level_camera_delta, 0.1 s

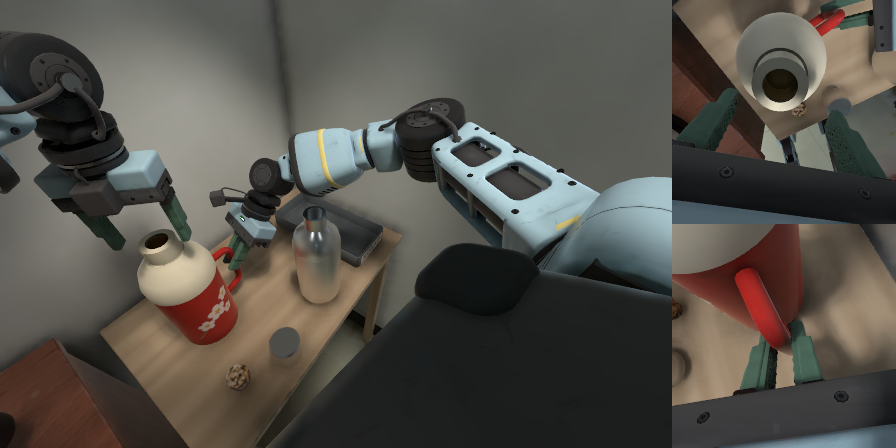R -230 463 359, -48 75 -44, -68 0 74, 14. L -270 279 263, 1 100 0, 98 0 18, 82. Base. Camera 567, 0 70 72, 100 0 0

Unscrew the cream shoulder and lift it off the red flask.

R500500500500500500486 L492501510500510501500 B500500500
